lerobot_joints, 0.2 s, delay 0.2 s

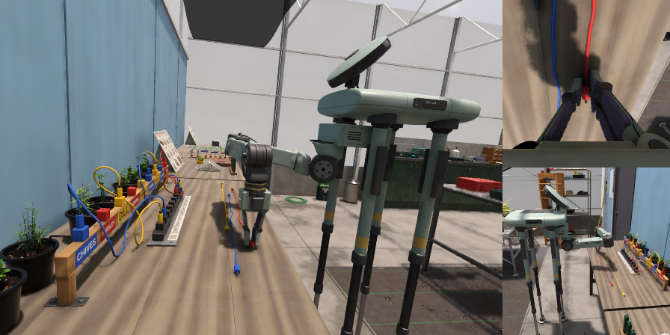R joints 23 98 -85 123 99 -89 5, 536 259 845, 0 2 -100, -100 -10 0, 12. Torso joints 615. Base. Camera 654 966 1174, -14 -98 -16, -99 13 8
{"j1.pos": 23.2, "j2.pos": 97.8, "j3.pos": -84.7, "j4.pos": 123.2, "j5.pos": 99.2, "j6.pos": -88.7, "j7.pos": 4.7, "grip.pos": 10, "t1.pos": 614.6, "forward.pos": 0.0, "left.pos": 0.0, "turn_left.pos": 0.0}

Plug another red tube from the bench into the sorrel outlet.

{"j1.pos": 24.3, "j2.pos": 103.6, "j3.pos": -75.2, "j4.pos": 118.0, "j5.pos": 107.8, "j6.pos": -99.8, "j7.pos": -14.5, "grip.pos": 0, "t1.pos": 614.4, "forward.pos": 0.0, "left.pos": 0.0, "turn_left.pos": 0.0}
